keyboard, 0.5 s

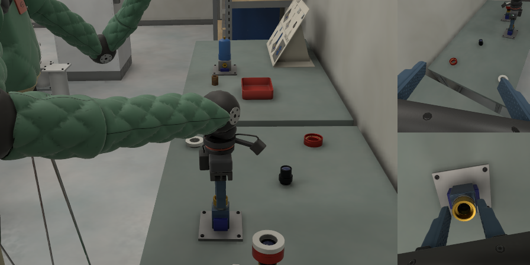R 31 589 927, 0 100 0, 1 0 -100, 41. L -7 211 1644, 49 49 -72, -86 38 -33, 110. Camera 672, -1 42 91, 100 3 0

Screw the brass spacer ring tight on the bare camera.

R> q58
